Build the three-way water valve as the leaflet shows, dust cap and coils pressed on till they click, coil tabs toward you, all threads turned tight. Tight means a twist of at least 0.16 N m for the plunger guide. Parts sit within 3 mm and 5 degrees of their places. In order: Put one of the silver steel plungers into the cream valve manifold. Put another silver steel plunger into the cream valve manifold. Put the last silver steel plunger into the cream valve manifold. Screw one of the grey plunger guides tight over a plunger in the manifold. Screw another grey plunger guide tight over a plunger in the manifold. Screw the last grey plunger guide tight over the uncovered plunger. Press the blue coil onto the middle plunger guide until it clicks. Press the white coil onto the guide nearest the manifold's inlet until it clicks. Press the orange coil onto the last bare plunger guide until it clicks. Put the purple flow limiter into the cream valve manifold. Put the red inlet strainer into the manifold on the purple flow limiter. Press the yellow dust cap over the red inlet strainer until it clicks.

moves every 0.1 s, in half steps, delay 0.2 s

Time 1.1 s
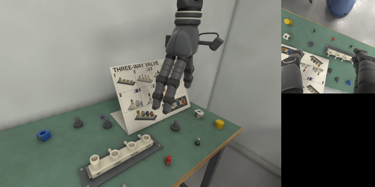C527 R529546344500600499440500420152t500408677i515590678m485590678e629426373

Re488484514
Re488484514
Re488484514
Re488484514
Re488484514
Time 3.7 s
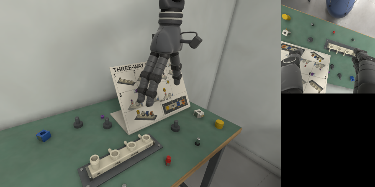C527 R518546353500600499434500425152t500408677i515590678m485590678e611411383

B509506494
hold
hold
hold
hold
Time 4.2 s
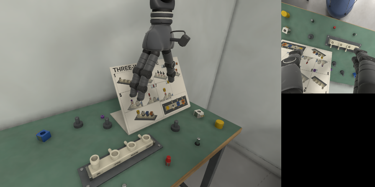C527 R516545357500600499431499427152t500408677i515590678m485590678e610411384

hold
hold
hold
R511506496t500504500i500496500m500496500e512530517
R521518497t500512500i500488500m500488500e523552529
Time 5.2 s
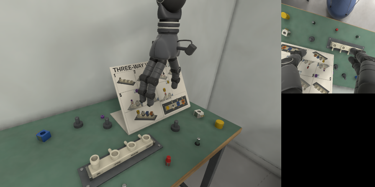C527 R525555357499600498431498427128t500423677i515574678m485574678e619425391

R555552498497500501500t500507500i500487500m500487500
R555552496497500501500t500508500i500488500m500488500
R553550497497500501500t500508500i500488500m500488500e552560517
R553552497496500500500t500508500i500488500m500488500e558572518
R555552498t500509500i500488500m500488500e558564513
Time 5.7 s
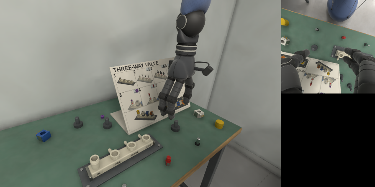C527 R540570357499600495431496427099t500434677i515555678m485555678e632439396

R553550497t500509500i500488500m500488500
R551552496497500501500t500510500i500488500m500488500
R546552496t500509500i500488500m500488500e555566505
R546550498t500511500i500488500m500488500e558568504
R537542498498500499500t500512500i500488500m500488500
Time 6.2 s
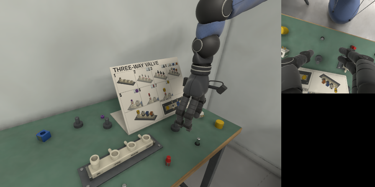C527 R554585356499600492431494428066t500448677i515537678m485537678e646455399

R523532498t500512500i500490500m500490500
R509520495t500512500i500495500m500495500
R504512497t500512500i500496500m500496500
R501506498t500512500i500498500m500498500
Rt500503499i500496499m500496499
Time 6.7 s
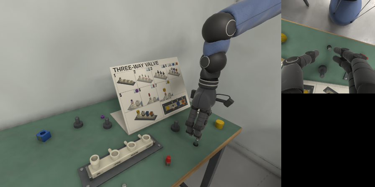C527 R559593356499600491431493428038t500465677i515525678m485525678e651462399

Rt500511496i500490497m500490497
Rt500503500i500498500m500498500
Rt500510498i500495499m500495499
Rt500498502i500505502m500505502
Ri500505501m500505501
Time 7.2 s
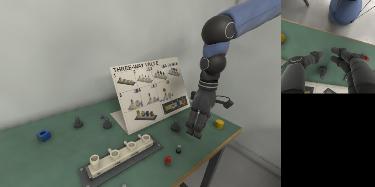C527 R560594357499600492431493428019t500477675i515518677m485518677e651463399

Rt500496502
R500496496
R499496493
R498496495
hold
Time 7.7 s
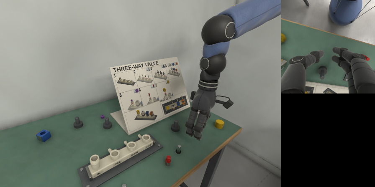C527 R560594356499600492431493428025t500475677i515523678m485523678e651463399

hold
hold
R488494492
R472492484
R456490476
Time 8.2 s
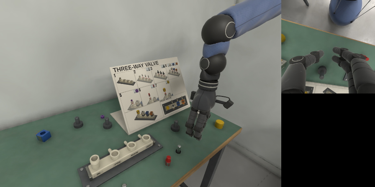C527 R558593355499600492431493428025t500475677i515523678m485523678e649462399

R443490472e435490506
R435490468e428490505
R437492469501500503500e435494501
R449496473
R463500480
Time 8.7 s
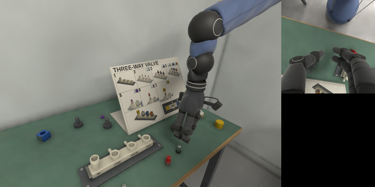C527 R543592349499600492431493428025t500475677i515523678m485523678e630460400

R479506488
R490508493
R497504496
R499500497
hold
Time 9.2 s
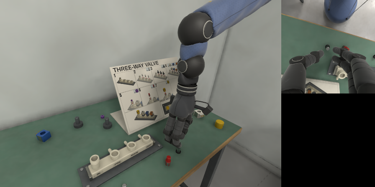C527 R538594347498600492431493428025t500475677i515523678m485523678e623461400

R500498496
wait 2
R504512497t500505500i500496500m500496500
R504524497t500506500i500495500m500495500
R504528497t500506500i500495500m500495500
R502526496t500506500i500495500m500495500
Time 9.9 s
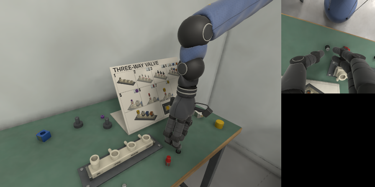C527 R538597346498600492431493428019t500479677i515520678m485520678e623463401

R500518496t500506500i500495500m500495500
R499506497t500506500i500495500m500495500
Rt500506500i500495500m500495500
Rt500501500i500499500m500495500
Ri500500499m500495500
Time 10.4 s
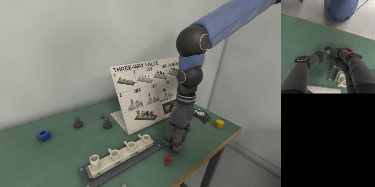C527 R538601346498600492431493428005t500487677i515515679m485513678e622466401

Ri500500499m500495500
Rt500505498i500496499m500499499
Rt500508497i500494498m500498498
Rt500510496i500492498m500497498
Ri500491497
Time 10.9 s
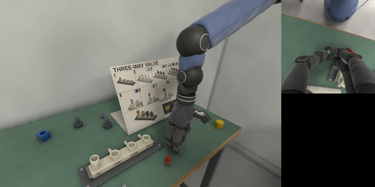C527 R538601346498600492431493428000t500489676i515515678m485508677e623466401

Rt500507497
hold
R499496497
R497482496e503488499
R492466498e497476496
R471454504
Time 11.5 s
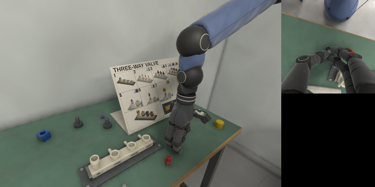C527 R538601346498600492431493428000t500490676i515516679m485506676e622465401

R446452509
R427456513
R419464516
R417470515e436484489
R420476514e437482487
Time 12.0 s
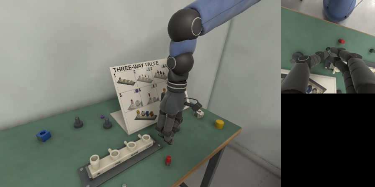C527 R523589350498600492431493428000t500490676i515516679m485506676e612458399

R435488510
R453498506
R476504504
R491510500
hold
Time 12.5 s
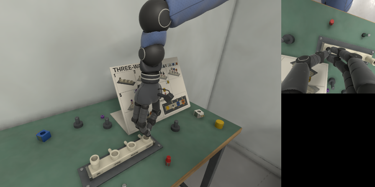C527 R508587353499600492431493428000t500490676i515516679m485506676e600456397

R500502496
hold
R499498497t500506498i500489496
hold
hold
